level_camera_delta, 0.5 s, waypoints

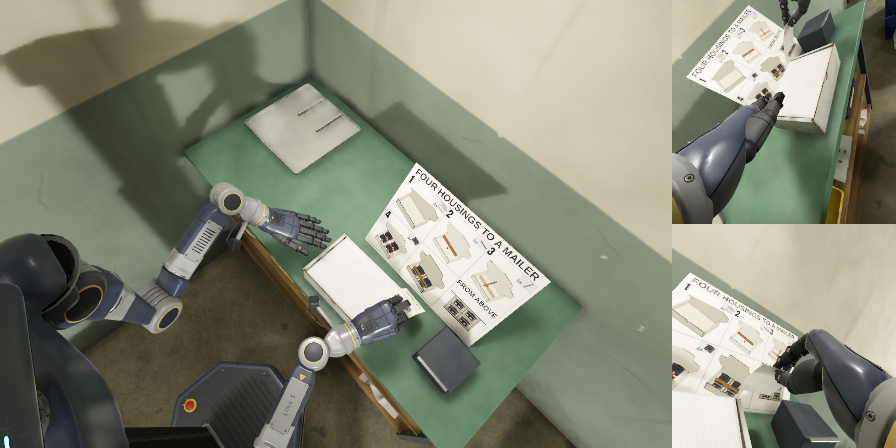R 170 911 257, 67 61 43, 60 -78 18, 0, tips 15 41 124, 24 51 125, 6 56 124, -10 42 58, -22 41 53. L -105 978 442, 11 99 -1, -99 11 10, 29, tips 56 -104 74, 27 -143 97, 4 -153 102, -18 -145 98, -40 -123 85. Base. Camera 1906, 2 89 46, 100 -2 0

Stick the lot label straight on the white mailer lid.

R429486580501487497500t500507498i499497499m500497499r500501499l501499500 L500500500500500500499t500500500m500501500r500500500l500500500 B500500500
